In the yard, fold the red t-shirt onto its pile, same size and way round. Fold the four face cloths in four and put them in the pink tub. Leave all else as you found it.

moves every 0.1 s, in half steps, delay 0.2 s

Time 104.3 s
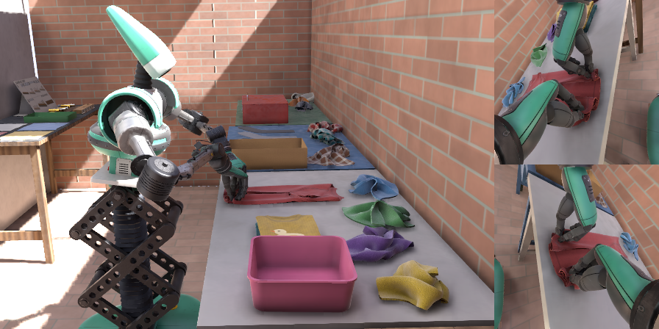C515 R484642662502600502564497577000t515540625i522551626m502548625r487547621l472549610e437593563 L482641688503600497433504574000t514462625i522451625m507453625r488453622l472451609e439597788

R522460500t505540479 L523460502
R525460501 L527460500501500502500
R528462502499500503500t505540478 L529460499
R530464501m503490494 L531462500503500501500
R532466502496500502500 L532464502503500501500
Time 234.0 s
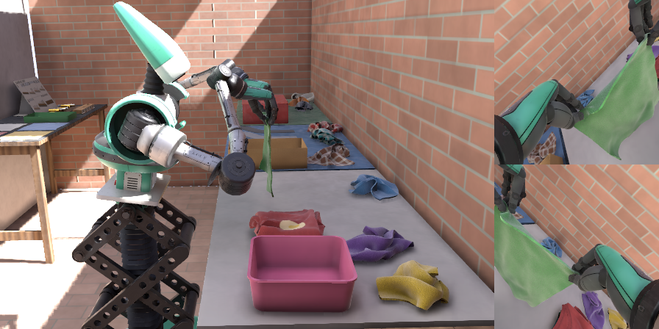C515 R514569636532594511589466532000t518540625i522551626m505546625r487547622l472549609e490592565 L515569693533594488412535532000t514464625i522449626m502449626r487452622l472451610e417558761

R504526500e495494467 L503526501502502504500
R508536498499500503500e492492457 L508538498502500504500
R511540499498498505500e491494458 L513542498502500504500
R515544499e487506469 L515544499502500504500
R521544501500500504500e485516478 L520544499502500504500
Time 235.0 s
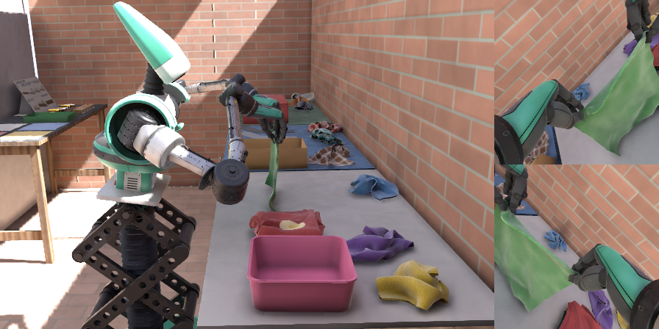C515 R522585636527596510590472532000t518540625i522551626m505546625r487547622l472549609e486594553 L523586693527596490410529533000t514464625i522449626m502449626r487452622l472451610e423560761

R538534500498500505500 L540534500502500504500
R539534499 L538534501502498504500
R540532500499500503500 L538534500502498504500
R540532500e493516503 L539532499
R539532499e492518506 L540534500
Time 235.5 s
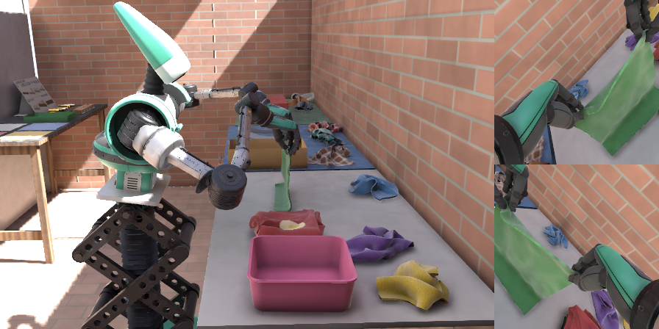C515 R533595636523597508591475533000t518540625i522551626m505546625r487547622l472549609e483597552 L533595693523597491409525533000t514464625i522449626m502449626r487452622l472451610e434564761

R539534499500500500500e493514503 L538534501
R539534499 L538532501
R538534500 L539532499
R538532500 L538534500
R536530500 L535530499
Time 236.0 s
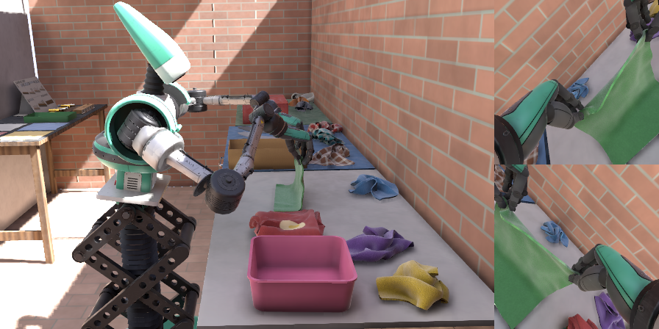C515 R543604636523597508591476533000t518540625i522551626m505546625r487547622l472549609e482600553 L544604693523597491409524533000t514464625i522449626m502449626r487452622l472451610e443569758

R531526500 L531526500
R524520499 L523520502
R515514499 L516514501
R508506498
L502500499
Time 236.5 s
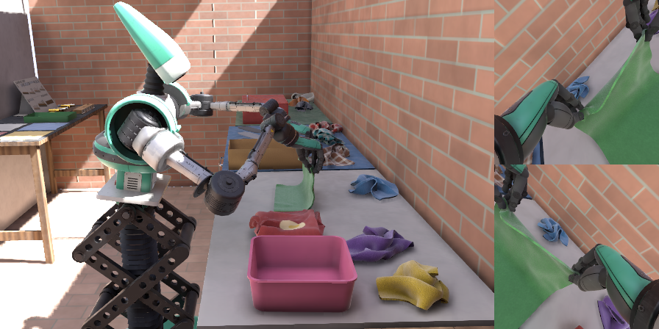C515 R552611636523597508591476533000t518540625i522551626m505546625r487547622l472549609e481602554 L552611693523597491409524533000t514464625i522449626m502449626r487452622l472451610e449573756

R500498500 L500498500
hold
hold
R487504502501502497500 L492504502499502498500
R475508503504502494500 L484508503499502494500
R465514506504502489500 L475514508497504490500
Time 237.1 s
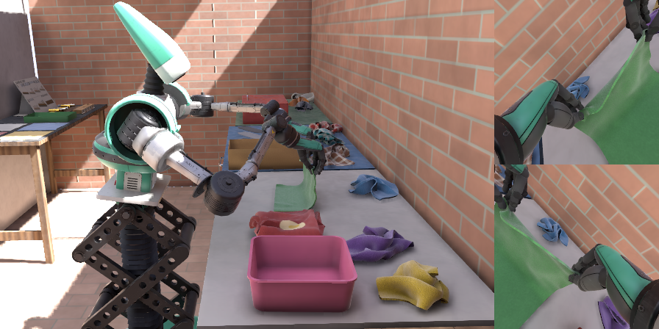C515 R552611636523597508591475533000t518540625i522551626m505546625r487547622l472549609e481602554 L552611693523597491409525533000t514464625i522449626m502449626r487452622l472451610e450573755

R459518507503504488500 L470518508495504489500
R455524508503504488500 L469524509494504487500
R457528508505504487500 L469526509496504487500
R457532508505504487500e471522485 L469530509494504487500
R459532507504504489500 L470532508495504489500
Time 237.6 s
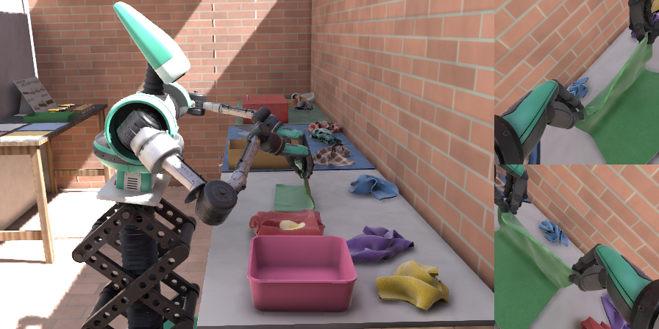C515 R543616638533594510589465529000t518540625i522551626m505546625r487547622l472549609e476608551 L546616695532594487413535535000t514464625i522449626m502449626r487452622l472451610e442572758

R461536506504504489500 L473536509495504489500
R463540507502504490500 L475538508496502491500
R465540506503502492500 L478540504497502493500
R469540504503502492500 L479540503497502493500
R472544502 L479544503497502493500
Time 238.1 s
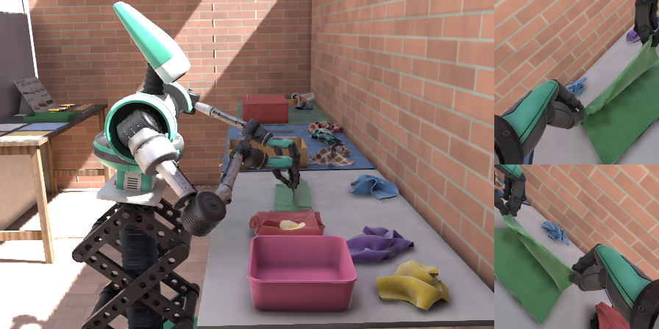C515 R533625640543590512586456525000t518540625i522551626m505546625r487547622l472549609e468614548 L539625697540590482418544536000t514464625i522448626m502449626r487452622l472451610e433569760

R475544503502502495500 L482544504497502495500
R479542503502502495500 L484540503498502496500
R481538502e485510496 L487536502498502496500
R487530502 L491528500
R492522502499500498500 L494520501
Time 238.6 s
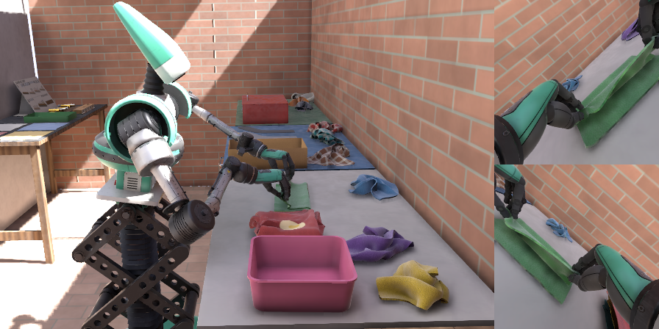C515 R526636641547587513584451523000t518540625i522551626m505546625r487547622l472549609e460619547 L535636697544587479421549536000t514464625i522448626m502449626r487452622l472451610e431571761

R496512500 L498510501
hold
hold
hold
hold
R503498501i496476488m500490494 Lt506461480
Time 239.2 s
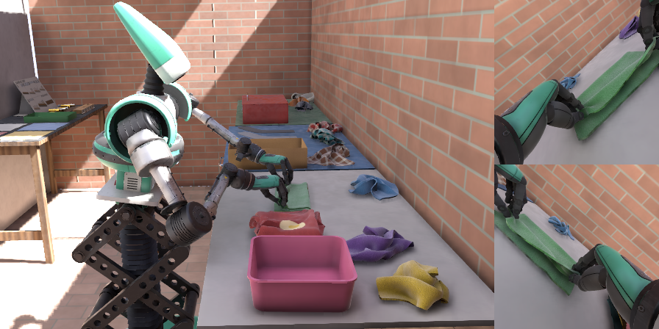C515 R525640641548587513584450523000t518540625i522551626m505546625r487547622l472549609e458620547 L534639697545587479421550536000t514464625i522448626m502449626r487452622l472451610e431573760

R504496500t501526487i498485493m500498497r500505500l499505501 L503498501t504472487i498514494m503505496r500496500l499495500
R504496500t498503497i499504499m499510499r500513501l498513501 L503496501t502494497i499495500m501493499r500490500l498485501
R504496500t496486500i498516500m499523502r500521500l499519500 L503496501t501510500i499485500m501484500r499481500l499477501
Rt495483500i496518500m499520501r500518500l500515500 Lt501513500i500483499m501484500r500486500l501484500
Rt498483501i498515499m500515500l501508499 L500498500t501515500i500485498m501487499r501492499
Rt500493500i498506499m500504499l501505499 Lt500507500i500494499m501495500r501495499l501498499
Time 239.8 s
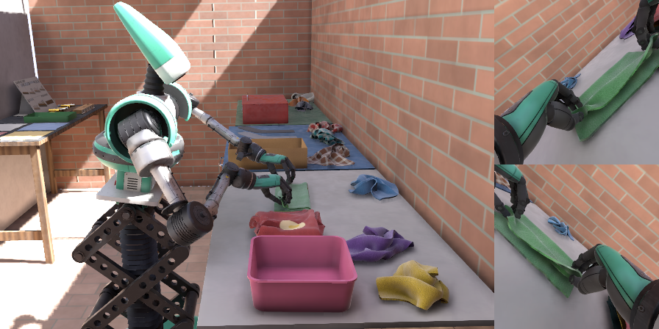C515 R526640641548587513584450523012t516534624i523561626m504562626r487563622l471564610e459620547 L534639698545587479421550536013t515467624i521439626m503438625r487438622l471433611e431572760

Rt500499500i499501500 Lt500501500i500499500m500499500r500496500
Rl501503500 Lt500501500i500500501m500500501r500495500l500497499
R490494498t500495500i500505500m500505500r500506500l501507500 L495494503t500506500i500494500m500494500r500492500l500492500
R479486497t500493500i500507500m500507500r500507500l500508500 L484484508i500494500r500492500
R471476494l500506500 L476474510r500495500
